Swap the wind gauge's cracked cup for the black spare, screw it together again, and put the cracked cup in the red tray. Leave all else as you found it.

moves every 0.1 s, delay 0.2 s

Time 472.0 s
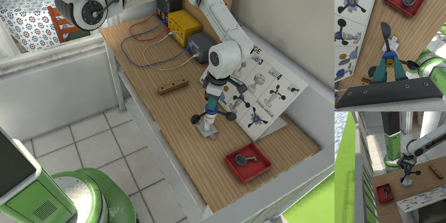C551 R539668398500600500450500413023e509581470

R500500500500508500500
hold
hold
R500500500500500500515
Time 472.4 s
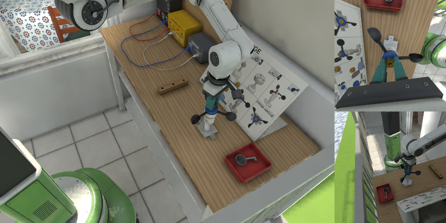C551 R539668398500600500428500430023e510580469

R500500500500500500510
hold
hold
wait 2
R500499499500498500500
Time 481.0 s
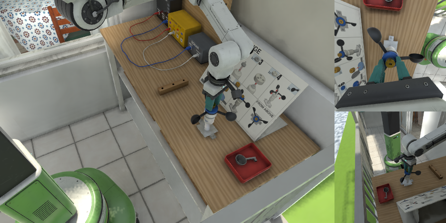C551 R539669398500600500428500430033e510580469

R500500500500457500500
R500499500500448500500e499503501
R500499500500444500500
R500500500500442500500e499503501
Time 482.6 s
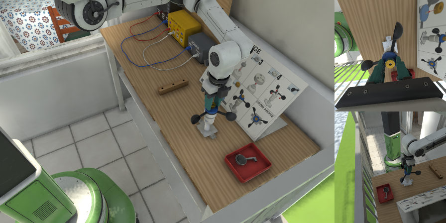C551 R539669398500600500583501555033e507589471

R500500500500442500500
R500500500500442500500e498510499
R499500500500443500500
R500499499500443500500e498510499
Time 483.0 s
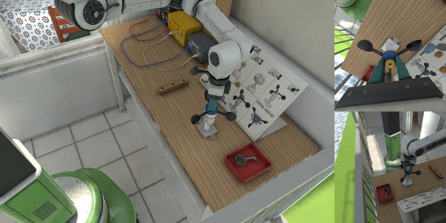C551 R539669398500600500515500599033e506593472

R500500500500443500500
R500500500500443500500e496513500
R500500500500443500500e496512500
R500500500500444500500
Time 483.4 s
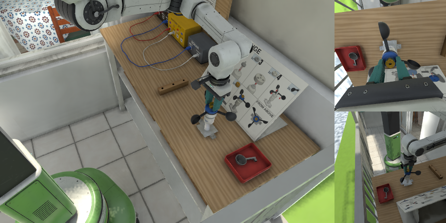C551 R539668398500600500438500578033e504598472

R500500500500451500500e496513499
R499500500500461500500
R500499500500478500500
R500500500500492500500
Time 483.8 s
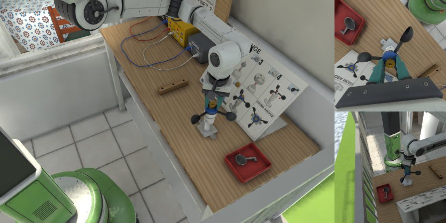C551 R539668398500600500400500509033e502605472

R500500500
R500500500500500500467
hold
hold
R499499499
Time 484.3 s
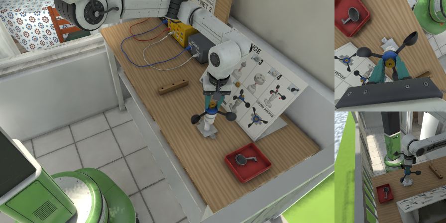C551 R539669398500600500400500502033e502606472

hold
hold
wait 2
R500499500500515500500e503491501
R500499500500530500500
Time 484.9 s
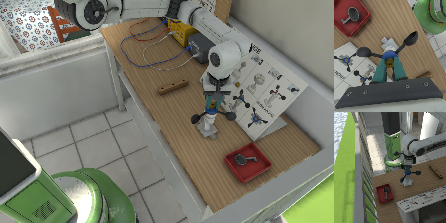C551 R539669398500600500400500502023e502606472

R500499499500544500500
R500499499500552500500e504487501
R500499499500556500500
R499499500500557500500e505485499
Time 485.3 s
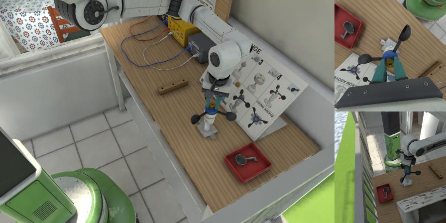C551 R539669398500600500408500538023e503602472

R499499500500558500500
R499499500500558500500e504486500
R499499500500557500500
R499499500500557500500e504488498
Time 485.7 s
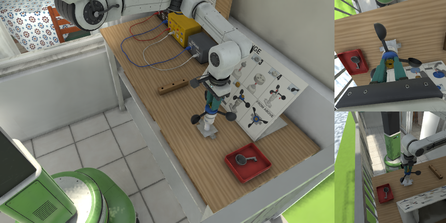C551 R539669398500600500465500594023e505596472

R499499500500558500500
R499499500500558500500e503489499
R499499500500557500500
R499499500500557500500e503488499
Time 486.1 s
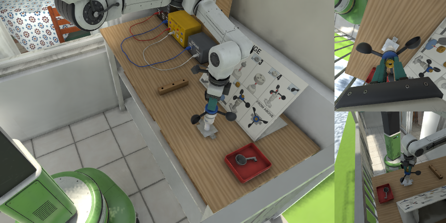C551 R539669398500600500546500589023e506592472

R499499500500557500500
R499499501500558500500
R500499501500558500500e502491499
R500499501500557500500
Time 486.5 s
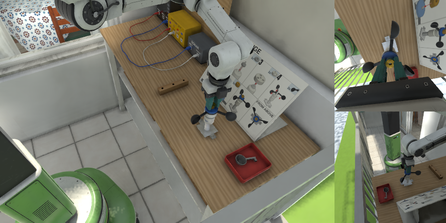C551 R539669398500600500596500527023e508588471

R500499501500557500500e502490499
R500499501500557500500
R500499501500557500500
R500499500500558500500e501493500
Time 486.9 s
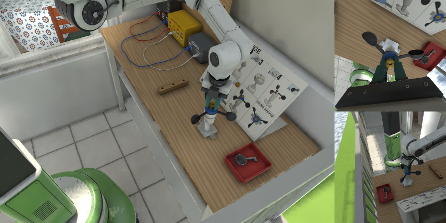C551 R539669398500600500585500447023e509584470

R500499500500558500500
R500499500500557500500e502493498
R500499500500557500500
R500499500500556500500e501493500
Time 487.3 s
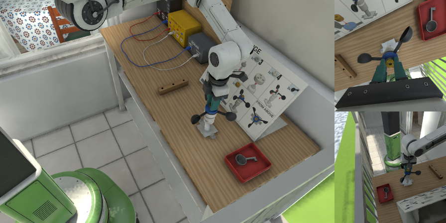C551 R539669398500600500517500402023e509582470

R500499500500549500500
R500499500500539500500
R500499500500522500500
R500499500500508500500
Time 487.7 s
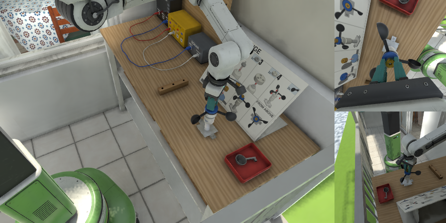C551 R539669398500600500443500418023e510580469

hold
hold
R500499500500500500515
R500499500500500500510
hold
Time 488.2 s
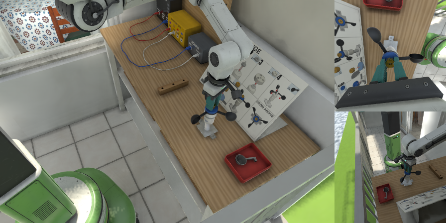C551 R539669398500600500428500431023e510580469

hold
R500500500500499500500
R500500500500493500500e502497500
R500500499500485500500
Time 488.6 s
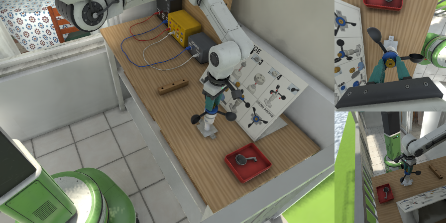C551 R539669398500600500428500430033e510580469

R500499499500468500500
R500500500500452500500e499504501
R500500500500444500500
R500500500500443500500e499503501
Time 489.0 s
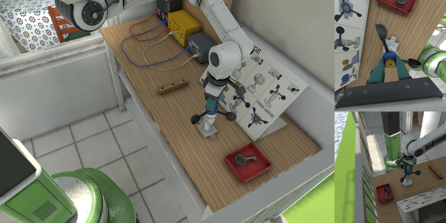C551 R539669398500600500464500407033e510581469

R499500500500443500500
R500500500500443500500
R500500500500443500500e498507502
R500499500500443500500
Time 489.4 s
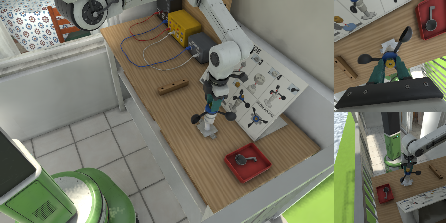C551 R539669398500600500535500406033e509582470

R499499500501443500500e499504501
R499500500500442500500
R500500500500442500500e499506500
R500500500500443500500
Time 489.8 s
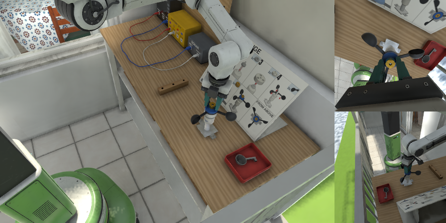C551 R539669398500600500596500472033e508586471

R500499499500443500500e499506500
R500500500500445500500
R500500500500459500500
R500500500500475500500
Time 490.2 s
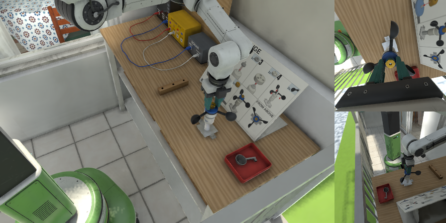C551 R539669398500600500590500543033e507588471

R500499500500489500500
hold
hold
R499500500500500500467
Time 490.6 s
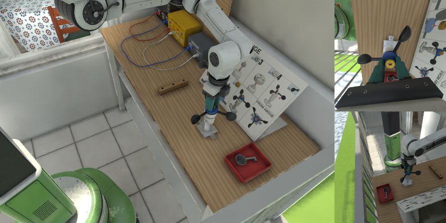C551 R539669398500600500572500569033e507591472

hold
R500500500
hold
hold
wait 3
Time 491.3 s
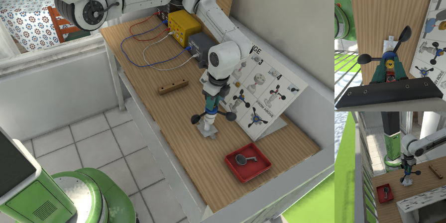C551 R539669398500600500572500570023e507591472

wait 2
R500499500500508500500e501495500
R500499500500518500500
R500499500500534500500
R500500500500548500500e503491498
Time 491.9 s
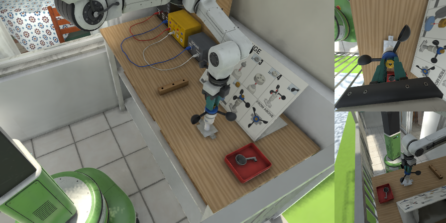C551 R539669398500600500577500564023e507590472

R500500500500555500500
R500500500500557500500
R500500500500557500500e502492499
R500500500500557500500
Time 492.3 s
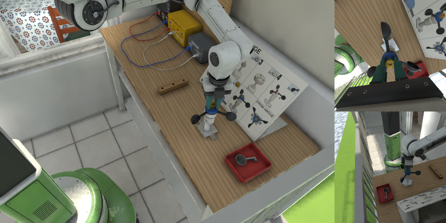C551 R539669398500600499600500501023e508587471

R500500500500558500500e503492497
R500500500500558500500
R500500500500557499500e502493498
R500500500500557499500
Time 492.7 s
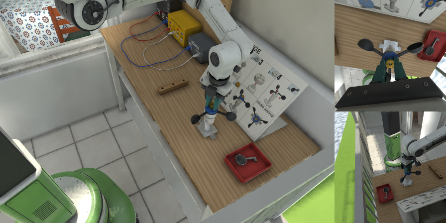C551 R539669398499600500568500426023e509584470

R500500500500557500500e502494498
R500500500500555500500
R500500500500542500500
R500500500500529500500e501497499
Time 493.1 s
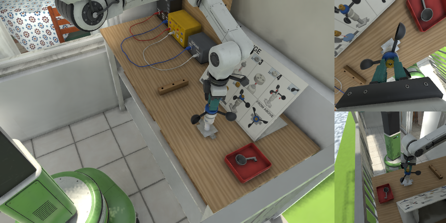C551 R539669398500600500483500401023e510581469

R500499500500526500500
R500499500500528500500
R500499500500527500500
R500499500500523500500e501496499
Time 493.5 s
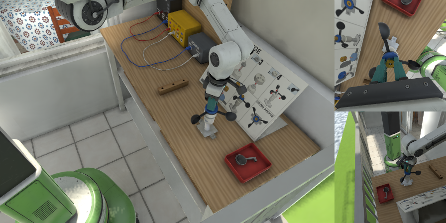C551 R539669398499600500449500414023e510580469

R500500500500515500500
hold
hold
R500500500500502499515
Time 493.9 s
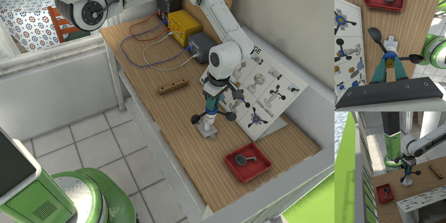C551 R539669398499600500429500429024e510580469

R500500500500502500512
hold
R500500500500501500500
hold
R499499500
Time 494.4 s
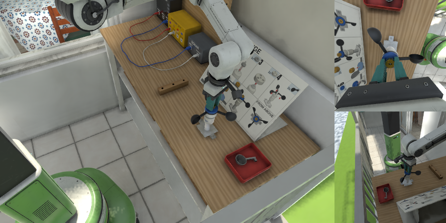C551 R539669398500600500429500430024e510580469

R499498500
R500492500
R500485500500500500540
R500473500500500500540
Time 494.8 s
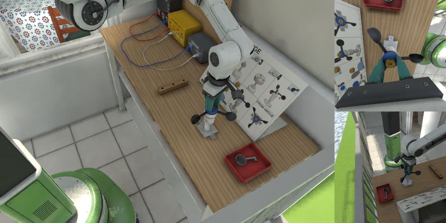C551 R539669398500600500428500430036e510579469

R500464500500500500540e496477504
R500462500500500500540e496474503
R499466500500500500540e496478502
R500475500500500500540
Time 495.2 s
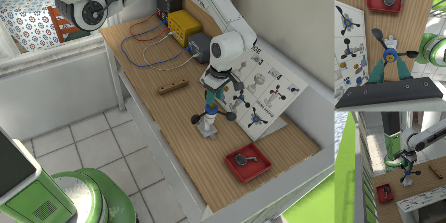C551 R539658398500600500428500431039e509573470

R500484499500500500537
R500491500
R500495500
hold
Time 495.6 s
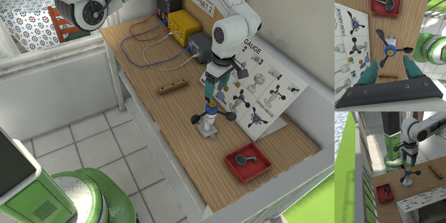C551 R539647398500600500428500431075e507566471

hold
hold
hold
hold
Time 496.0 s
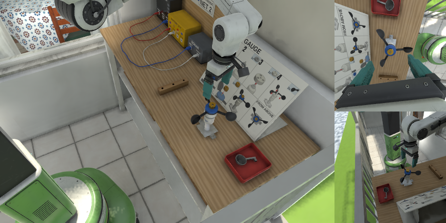C551 R539646398500600500428500431094e507566471

hold
hold
hold
hold
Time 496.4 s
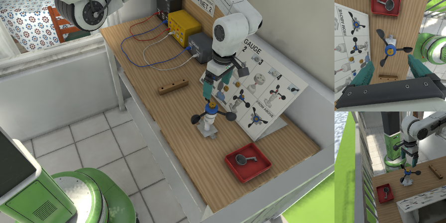C551 R539646398500600500428500431094e507566471

hold
